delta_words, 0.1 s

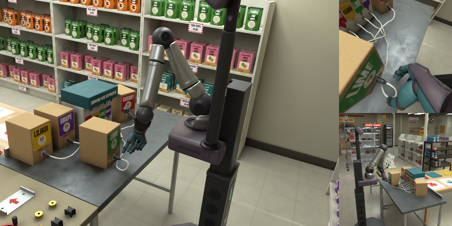R -137 789 1275, -49 82 -28, 32 47 82, 53, tips 15 13 125, 24 81 126, 7 81 126, -10 40 66, -21 39 60. Base. Camera 885, 4 41 91, 100 -9 0

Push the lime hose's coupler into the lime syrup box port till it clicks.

R right 31 up 43 near 16 tipaway 0 open 5t500497500i500502500m500502500r500500499l500500499 B500500500
